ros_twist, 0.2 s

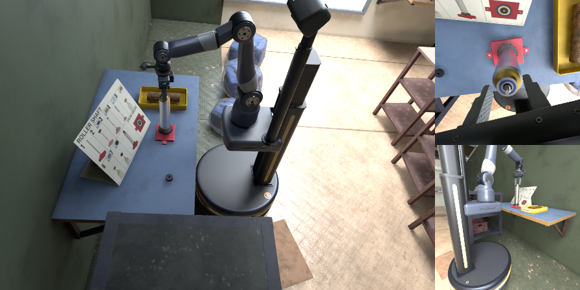R 477 45 997, -1 0 -100, 11 -99 0, 49. Base. Camera 402 1119 1938, -13 -63 -77, -99 7 11

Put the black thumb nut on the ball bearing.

twist: {linear: {x: -0.004, y: 0.028, z: 0.102}, angular: {x: 0.00, y: 0.01, z: 0.04}}
gripper: {position: 0.056}
cmd_vel: {linear: {x: 0.000, y: 0.000}, angular: {z: 0.00}}
